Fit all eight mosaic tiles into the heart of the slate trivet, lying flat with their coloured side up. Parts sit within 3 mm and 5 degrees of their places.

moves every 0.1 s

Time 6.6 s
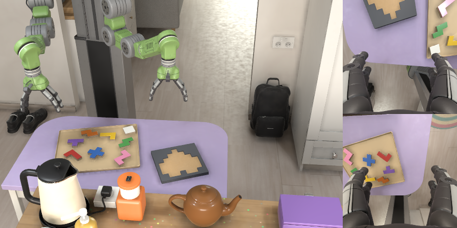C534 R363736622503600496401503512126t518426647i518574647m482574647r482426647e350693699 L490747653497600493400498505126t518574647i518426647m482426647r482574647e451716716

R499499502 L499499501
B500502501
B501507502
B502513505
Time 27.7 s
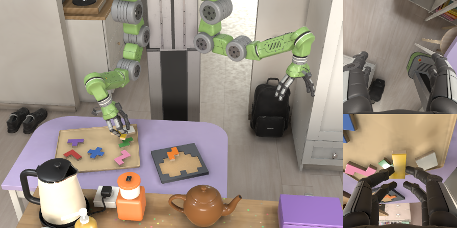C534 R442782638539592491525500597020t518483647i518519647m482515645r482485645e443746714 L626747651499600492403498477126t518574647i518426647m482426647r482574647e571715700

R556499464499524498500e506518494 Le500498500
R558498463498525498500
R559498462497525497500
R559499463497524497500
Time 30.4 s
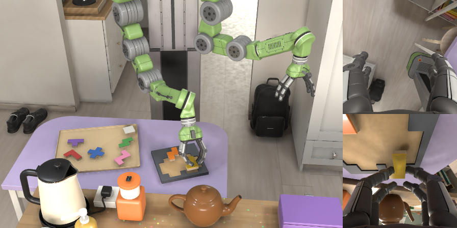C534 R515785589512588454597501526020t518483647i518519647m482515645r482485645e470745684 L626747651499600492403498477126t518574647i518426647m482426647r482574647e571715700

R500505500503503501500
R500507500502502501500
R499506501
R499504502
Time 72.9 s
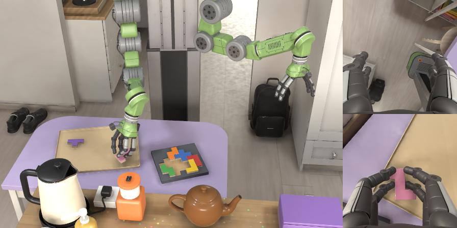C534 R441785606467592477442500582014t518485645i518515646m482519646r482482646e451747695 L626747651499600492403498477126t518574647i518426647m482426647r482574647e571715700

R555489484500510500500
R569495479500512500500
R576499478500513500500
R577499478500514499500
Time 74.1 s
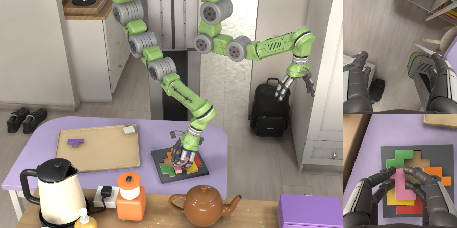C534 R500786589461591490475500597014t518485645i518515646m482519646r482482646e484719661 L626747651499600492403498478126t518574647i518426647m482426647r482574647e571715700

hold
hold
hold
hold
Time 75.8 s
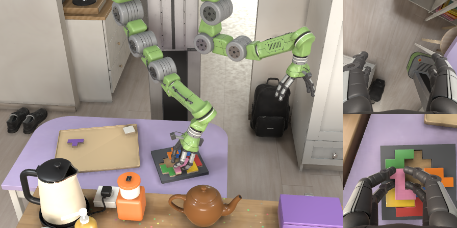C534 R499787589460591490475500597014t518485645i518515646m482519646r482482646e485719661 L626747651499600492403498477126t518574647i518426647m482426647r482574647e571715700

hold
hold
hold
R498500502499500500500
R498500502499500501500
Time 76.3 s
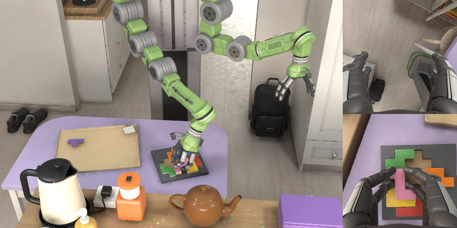C534 R500787589460591490475500597014t518485645i518515646m482519646r482482646e484719661 L626747651499600492403498477126t518574647i518426647m482426647r482574647e571715700

R499502502499500501500
R500502502
R499502502
R499500501
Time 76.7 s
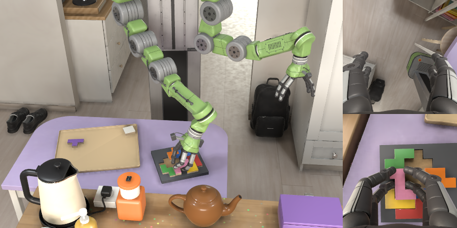C534 R499789589459590489475501597014t518485645i518515646m482519646r482482646e485719661 L626747651499600492403498477126t518574647i518426647m482426647r482574647e571715700

hold
hold
Rt500498501i500502500m500499500r500501500
Rt500494501i500506501m500503500r500497500
Rt500491501i500508501m500505500r500495500
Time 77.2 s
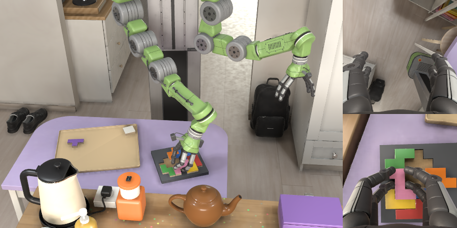C534 R499789589459591489475501597018t518483646i518517646m482519646r482481646e485719661 L626747651499600492403498477126t518574647i518426647m482426647r482574647e571715700

Ri500507501
hold
hold
hold
R499497502
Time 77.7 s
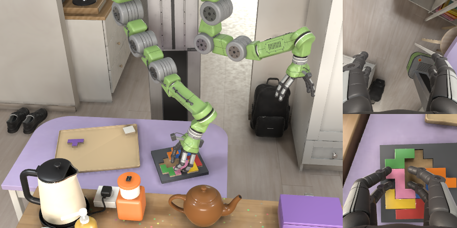C534 R499789589459591489475501597032t518476647i518524647m482524646r482477646e485719661 L626747651499600492403498477126t518574647i518426647m482426647r482574647e571715700

R499493502
R498486502
R495480503
R486481507500501497500e488515510
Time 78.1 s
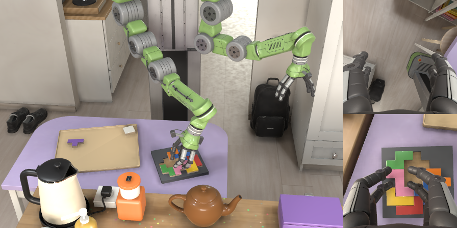C534 R499784589459591489475501597032t518476647i518524647m482524646r482477646e484720662 L626747651499600492403498477126t518574647i518426647m482426647r482574647e571715700

R475485511500501495500t500497500i500503500m500503500r500497500e479525514
R461492516501502492500t500491500i500509500m500509500r500491500e468531519
R449496521501503490500t500490500i500511500m500511500r500489500
R439499526501503488500i500508500
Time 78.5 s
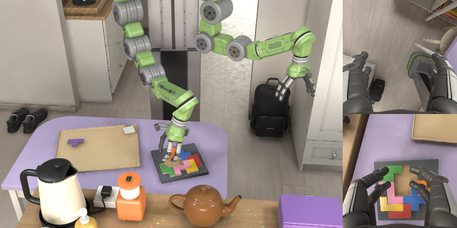C534 R485780595470595489478504597046t518468647i518531647m482531646r482469646e471733671 L626747651499600492403497477126t518574647i518426647m482426647r482574647e571715700

R435500528502504487500
R433500529502504486500
R433500529502504486500
R433500528503504486500
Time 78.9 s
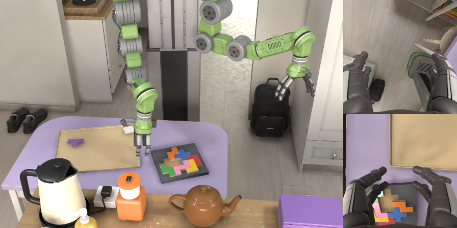C534 R458779607489599492484507598053t518466647i518535647m482535646r482465646e453742685 L626747651499600492403497477126t518574647i518426647m482426647r482574647e571715700

R433501528503504486500
R433501528503504486500
R433500528503503487500
R433500528503503487500
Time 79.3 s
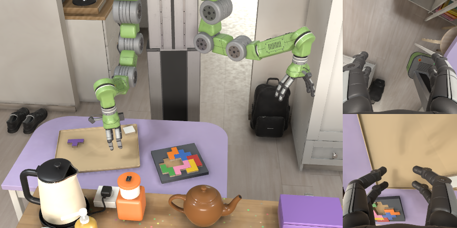C534 R434780618508600495490506599053t518466647i518535647m482535646r482465646e440743693 L626747651499600492403497477126t518574647i518426647m482426647r482574647e571715700

R434501528504504487500
R435501528504504487500
R437501527503503487500
R445503524503503489500
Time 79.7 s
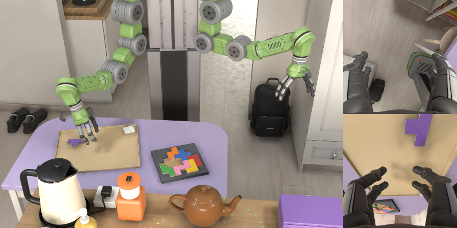C534 R407780630528596498496503600053t518466647i518535647m482535646r482465646e427737694 L626747651499600492403497477126t518574647i518426647m482426647r482574647e571715700

R455505520503502491500
R469509514502501495500
R482511508501501497500
R493509504
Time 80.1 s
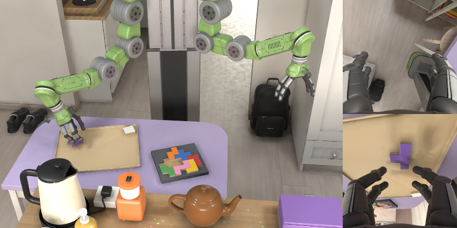C534 R390783637539592500499500600053t518466647i518535647m482535646r482465646e418733692 L626747651499600492403498477126t518574647i518426647m482426647r482574647e571715700

R498505502
hold
hold
hold
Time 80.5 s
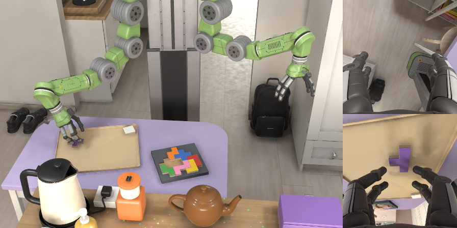C534 R389785637540592500499500600053t518466647i518535647m482535646r482465646e417734692 L626747651499600492403498477126t518574647i518426647m482426647r482574647e571715700

hold
hold
R501500500
R502500500
hold
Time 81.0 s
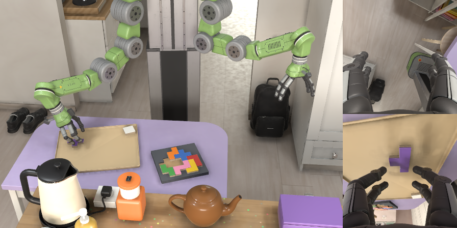C534 R389785637540592500499500600053t518466647i518535647m482535646r482465646e418734692 L626747651499600492403498477126t518574647i518426647m482426647r482574647e571715700

hold
hold
R499501501
R499503501
R500506501
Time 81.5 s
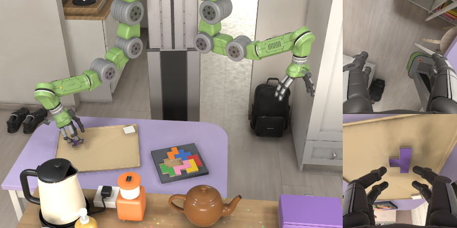C534 R389786637540592500499500600053t518466647i518535647m482535646r482465646e417734692 L626747651499600492403498477126t518574647i518426647m482426647r482574647e571715700

R500509501e501503500
R500511501e501502500
R500510500t500503500i500497500m500498500r500502500
R500508501t500505500i500495500m500496500r500505500
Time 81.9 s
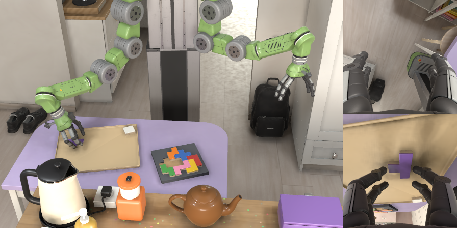C534 R389791637540592501499500600050t518467647i518534647m482534646r482466646e417736692 L626747651499600492403498477126t518574647i518426647m482426647r482574647e571715700

R500504501t500505500i500495500
Rt500505500i500495500m500496500r500505500
Rt500501500i500499500m500496500r500504500
Rt500502499i500496499m500498500r500502500
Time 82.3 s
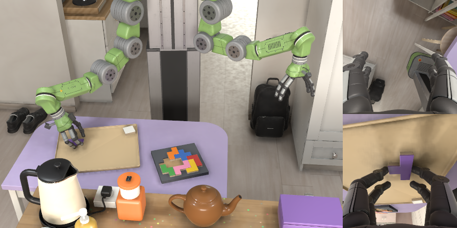C534 R389791637540592500499500600045t518470647i518531647m482530646r482472646e418737693 L626747651499600492403498477126t518574647i518426647m482426647r482574647e571715700

Rt500503499i500495499m500498500r500502500
Rt500504500i500494499m500497500r500503500
Rt500504499
hold
R500497501t500504499
